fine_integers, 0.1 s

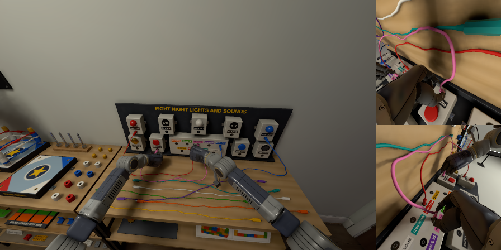R 676 -4 107, 94 -3 -34, 0 100 -9, 8, tips 15 30 124, 15 63 126, 6 44 74, -10 40 66, -22 39 59. L 677 246 51, 94 19 -28, 0 82 58, 8, tips 15 -31 124, 15 -63 126, 6 -44 74, -10 -40 66, -22 -39 60. Base. Camera 123 8 626, 84 7 -54, 8 -100 0
67558,-389,10731,-581,19162,-820,810,1456,3036,12407,1533,6328,12558,608,4363,7414,-1001,4024,6586,-2152,3919,5923,67673,24568,5063,4128,18499,5842,758,1532,-3079,12444,1534,-6316,12563,641,-4358,7388,-995,-4014,6590,-2155,-3885,5966,0,0,0

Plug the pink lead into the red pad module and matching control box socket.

67657,-468,10742,-580,19164,-822,602,1513,3229,12357,1583,5978,12458,610,4291,7349,-1006,4030,6517,-2124,3920,5868,67720,24659,5083,4130,18499,5843,307,1532,-3479,12294,1584,-5866,12413,637,-4364,7404,-996,-4017,6491,-2132,-3878,5969,10,-3,-1
